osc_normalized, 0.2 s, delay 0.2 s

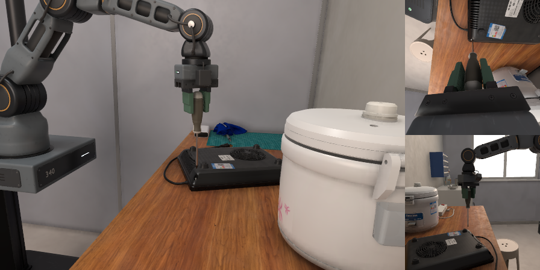R 589 -23 222, 2 4 -100, 81 59 4, 32. Camera 700 -672 313, -14 96 -24, 99 15 4

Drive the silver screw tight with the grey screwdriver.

[0.002, 0.000, 0.002, 0.000, 0.000, 0.000, 1.00]
